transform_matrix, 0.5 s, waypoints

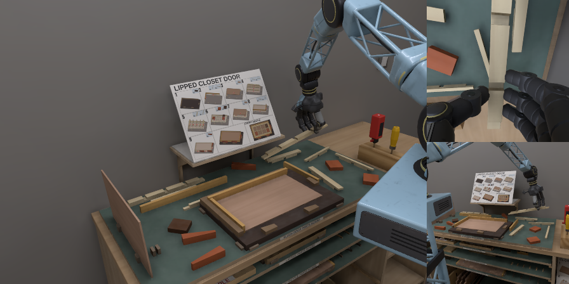R 695 -573 1012, -3 -24 -97, 94 -34 6, 18, tips 0 -24 175, 30 18 178, 0 17 177, -30 17 178. Base. Camera -25 807 1610, 64 -65 -40, -72 -69 -5
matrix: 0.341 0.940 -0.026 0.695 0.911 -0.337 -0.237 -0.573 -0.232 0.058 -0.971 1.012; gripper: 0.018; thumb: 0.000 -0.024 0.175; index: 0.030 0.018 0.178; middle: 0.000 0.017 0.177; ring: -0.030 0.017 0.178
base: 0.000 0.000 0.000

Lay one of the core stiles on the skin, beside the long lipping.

matrix: 0.356 0.912 -0.204 0.641 0.745 -0.409 -0.527 -0.461 -0.564 0.035 -0.825 1.083; gripper: 0.003; thumb: 0.000 -0.002 0.166; index: 0.030 0.006 0.174; middle: 0.000 0.007 0.174; ring: -0.030 0.004 0.173
